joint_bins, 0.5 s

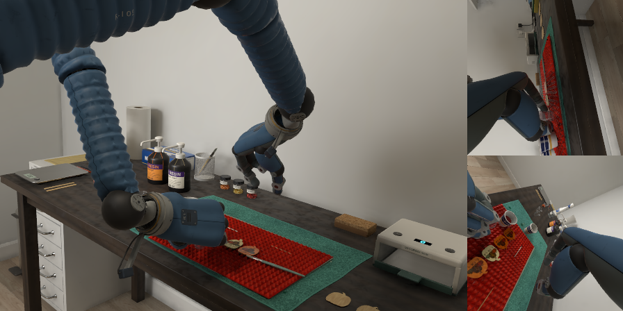R joints 115 4 12 62 -130 36 42, 918 -115 925, 50 2 -87, 2 100 3, 28, tips 26 37 199, 28 112 199, 11 70 120, -18 65 106. L joints 104 -20 36 93 39 75 -100, 714 -75 810, 62 58 -53, -71 71 -6, 14, tips 26 -47 197, 28 -102 200, 11 -72 101, -18 -69 90. Torso joints 247. Camera -22 -790 1288, 74 63 -24, 66 -75 6

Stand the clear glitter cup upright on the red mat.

128 128 128 128 128 128 128 46 128 128 128 128 128 128 128 128 128 128 128 128 123 133 133 127 123 133 123 21 127 132 129 128 124 129 128 128 128 128 128 128 129
